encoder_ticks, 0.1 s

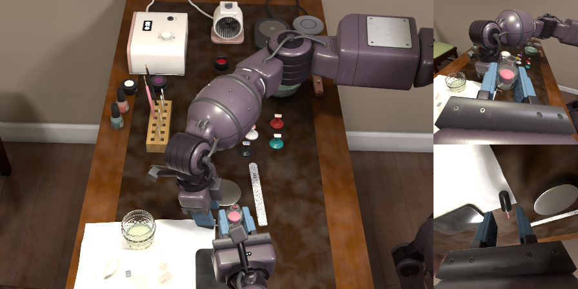R joints 132 36 -78 66 -80 93 -109, 817 35 56, -22 4 -97, -21 -98 1, 34. L joints 127 92 -88 108 23 37 65, 768 169 217, 19 -98 0, -98 -19 -2, 30. Torso joints 21. Camera 806 760 1047, 0 -68 -73, -100 -2 2
3551,2463,1166,2798,1136,3104,805,34,3494,3099,1050,3276,2314,2471,2792,30,21

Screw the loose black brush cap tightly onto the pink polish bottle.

3533,2456,1159,2789,1123,3086,795,34,3495,3099,1051,3277,2314,2471,2792,0,21
